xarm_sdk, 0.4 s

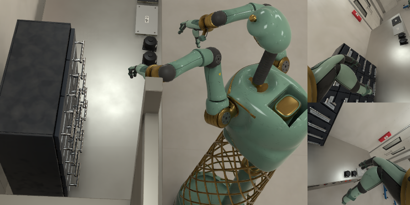R 378 26 460, 0 0 -100, 100 0 0, 81, tips 13 -10 103, 18 89 104, 3 90 105. L 327 346 497, 9 2 -100, -100 0 -9, 64, tips 13 -1 105, 18 -76 106, 3 -78 105. Camera -315 1076 1759, 36 -45 -82, -70 -71 9
right.set_servo_cartesian([378.4, 26.3, 460.1, -179.9, 0.1, 90.0])
right.set_gripper_position(850)
right.move_thumb(12.6, -10.3, 103.3)
right.move_index(17.8, 89.0, 104.3)
right.move_middle(3.4, 89.6, 105.3)
left.set_servo_cartesian([326.9, 346.0, 497.3, -174.7, 1.2, -90.0])
left.set_gripper_position(674)
left.move_thumb(12.9, -0.7, 104.6)
left.move_index(17.8, -76.3, 105.6)
left.move_middle(3.5, -78.3, 105.3)

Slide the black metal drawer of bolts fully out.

right.set_servo_cartesian([378.9, 27.2, 459.9, -180.0, 0.1, 90.0])
left.set_servo_cartesian([364.1, 388.9, 444.0, -158.7, 4.9, -88.2])
left.set_gripper_position(365)
left.move_thumb(12.8, -15.1, 104.6)
left.move_index(17.7, -62.8, 105.7)
left.move_middle(3.5, -63.0, 105.3)
